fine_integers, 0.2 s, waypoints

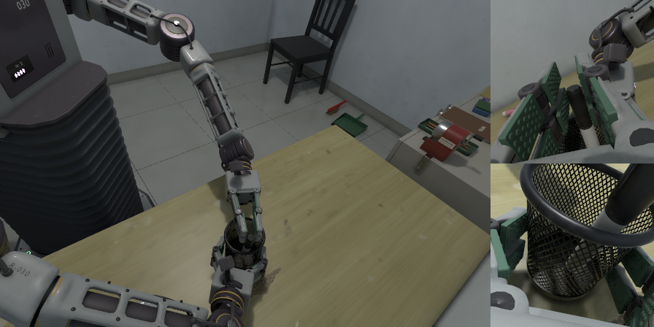R 697 -240 45, 5 92 -39, 100 -6 0, 90. L 705 -245 160, 30 -95 -4, -95 -30 0, 19. Camera 693 -564 681, -4 70 -71, 98 16 10
69662,-23968,4495,-15426,-14630,-10314,8987,70527,-24474,16026,14670,-10792,14089,1913

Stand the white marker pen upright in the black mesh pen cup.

69666,-23992,4494,-15419,-14623,-10319,8689,70549,-24467,14727,14705,-10795,14086,877
